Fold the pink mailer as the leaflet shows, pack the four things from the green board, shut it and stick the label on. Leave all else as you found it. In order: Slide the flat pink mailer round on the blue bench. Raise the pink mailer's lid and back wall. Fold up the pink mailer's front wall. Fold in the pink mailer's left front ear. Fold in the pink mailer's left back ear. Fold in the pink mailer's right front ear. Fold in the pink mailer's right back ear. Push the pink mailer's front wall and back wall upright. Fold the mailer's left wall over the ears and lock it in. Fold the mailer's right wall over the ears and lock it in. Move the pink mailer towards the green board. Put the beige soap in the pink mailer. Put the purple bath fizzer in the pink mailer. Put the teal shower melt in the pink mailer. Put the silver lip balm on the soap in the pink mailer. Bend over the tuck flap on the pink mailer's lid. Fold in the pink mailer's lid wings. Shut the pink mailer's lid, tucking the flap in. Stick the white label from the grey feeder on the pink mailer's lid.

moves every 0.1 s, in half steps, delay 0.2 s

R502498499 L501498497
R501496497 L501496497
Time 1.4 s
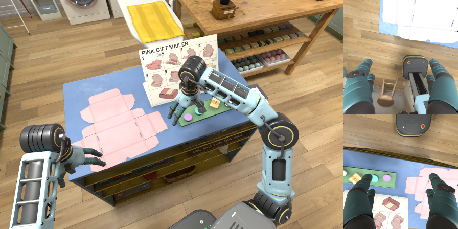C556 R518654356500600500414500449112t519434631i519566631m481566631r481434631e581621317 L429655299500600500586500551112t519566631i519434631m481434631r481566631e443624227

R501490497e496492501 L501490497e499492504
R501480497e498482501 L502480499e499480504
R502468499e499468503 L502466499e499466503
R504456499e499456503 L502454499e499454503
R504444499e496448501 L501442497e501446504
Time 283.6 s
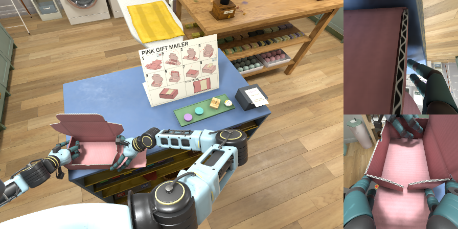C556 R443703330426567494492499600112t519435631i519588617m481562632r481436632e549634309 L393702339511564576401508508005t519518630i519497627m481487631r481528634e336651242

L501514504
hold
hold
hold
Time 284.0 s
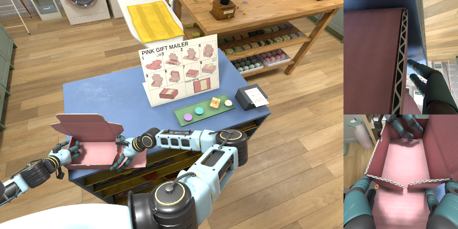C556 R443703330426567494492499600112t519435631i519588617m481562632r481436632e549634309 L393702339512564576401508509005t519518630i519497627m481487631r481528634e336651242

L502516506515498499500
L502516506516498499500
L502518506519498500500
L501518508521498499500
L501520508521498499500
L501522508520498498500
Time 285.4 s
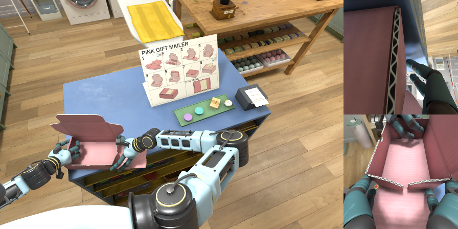C556 R443703329425566495492499600112t519435631i519589617m481562632r481436632e549634309 L393701339511561578401502512005t519516630i519496627m481487631r481528634e336651242

L500506500500494494500
L500500500501496497500
L500498500497498499500
L499496498494498500500
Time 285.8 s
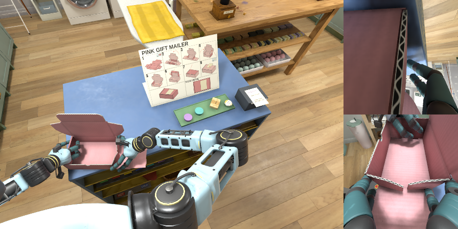C556 R443703330426567495492499600112t519435631i519588617m481562632r481436632e549633309 L393702339512565575401508509005t519517630i519496627m481487631r481528634e336651243

L501494497
hold
L501496497
hold
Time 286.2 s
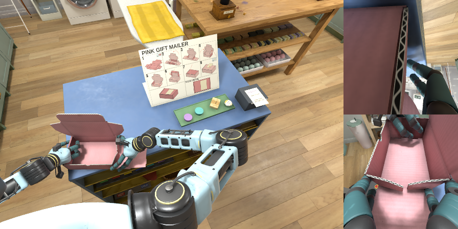C556 R443703330426567494492499600112t519435631i519588617m481562632r481436632e549633309 L393702339511568573401508508005t519518630i519496627m481487631r481528634e336651243

hold
Lt500501502i500491503
Lt500501503i500486505
Lt500501503i500485505
Lt500499502i500485504
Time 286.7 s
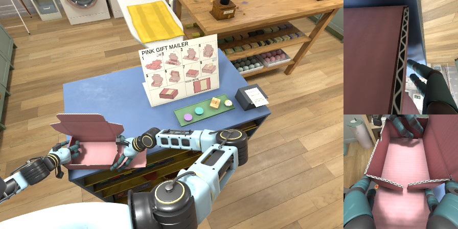C556 R443703330425566494492499600112t519435631i519588617m481562632r481436632e549633309 L393701339511567573401508507009t519519631i519494628m481487631r481528634e336650243

Lt500497500i500487502
Lt500495497i500492500
Lt500494494i500501497
Lt500496495i500509497
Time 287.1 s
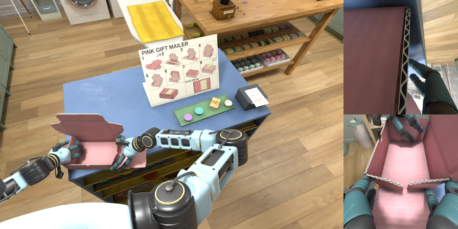C556 R443703330426567494492499600112t519435631i519588617m481562632r481436632e549633309 L393701339511567573401508507027t519520633i519477632m481487631r481528634e336650243

Lt500496494i500513497m500500501
Li500513497
Lt499496499i500512498
Lt499495502i500511498
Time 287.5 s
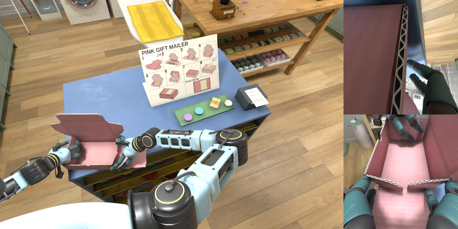C556 R443703330426566494491499600112t518435631i519588617m481562632r481436632e549633309 L393701339511567573401508507021t519518629i519481630m481486631r481528634e336650243

Lt499495504i500510499
Li500506499
hold
hold
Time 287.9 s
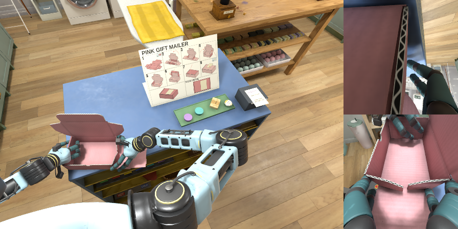C556 R443703330425566494491499600112t518435631i519588617m481562632r481436632e549634309 L393701339511568573401508507012t518518631i519490629m481486632r481528634e336650243

Li500512494
Li500515492
Li500514493
Lt500495499i500509496
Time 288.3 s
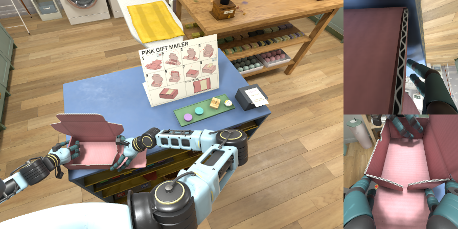C556 R443703330426567494492499600112t518435631i519588617m481562632r481436632e549633309 L393701339511568573401508507007t518518632i519495628m481486632r481528634e336650243

hold
Li500507496
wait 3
L502500499499500503500
L502500499499500504500
L504500499499498509500
L504500499499498511500
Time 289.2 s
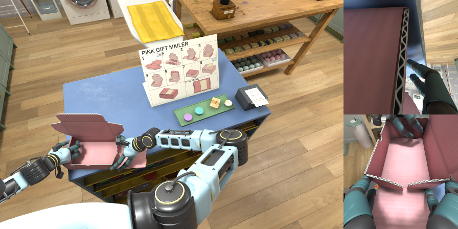C556 R443703330426567494492499600112t518435631i519588617m481562632r481436632e549633309 L393701339510568573401507507006t518518633i519496628m481486632r481528634e336651244

L504500499499498511500
L504502501499498511500
L504502501499498511500
L504502501499498511500
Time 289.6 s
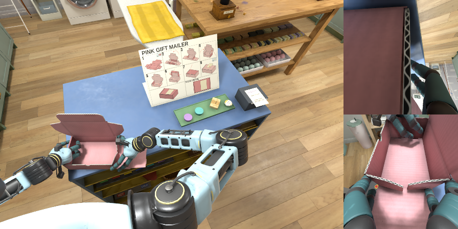C556 R443703330426567494492499600112t518435631i519588617m481562632r481436632e549633309 L393702339506568573400502506006t518518633i519496628m481486632r481528634e337651245

L504502499499498511500
L504500499499498511500
L504500499499498511500
L504500499499498511500
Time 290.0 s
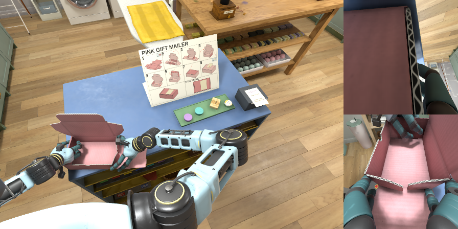C556 R443703330426567494492499600112t519435631i519588617m481562632r481436632e549633309 L393702339502569572400497505005t518518633i519496628m481486632r481528634e338653246

hold
L502500499
hold
hold
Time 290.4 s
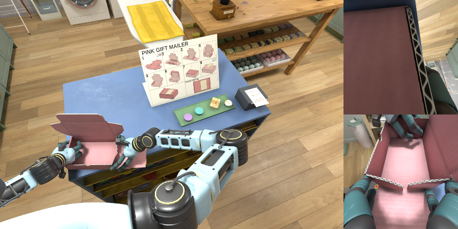C556 R443703330426567494492499600112t519435631i519588617m481562632r481436632e549633309 L393702339497569572400492504005t518518633i519496628m481486632r481528634e340654248

L502500499502500499500
L500500500505502496500
L499498498507502496500
L499498498509502495500
hold
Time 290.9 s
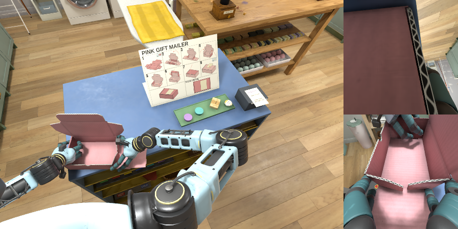C556 R443703330426567494492499600112t519435631i519588617m481562632r481436632e549633309 L393702339498569573400492504005t518518633i519496627m481486632r481528634e340654247

hold
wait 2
L500500500504500499500
L500500500506500498500
L500502500508500499500
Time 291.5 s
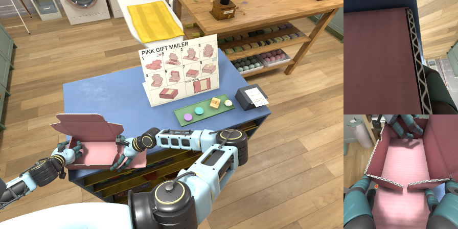C556 R443703330426567494492499600112t519435631i519588617m481562632r481436632e549633309 L393702339499567575400493504005t518518633i519496627m481486632r481528634e339654246

hold
L500502500506502500500
hold
hold
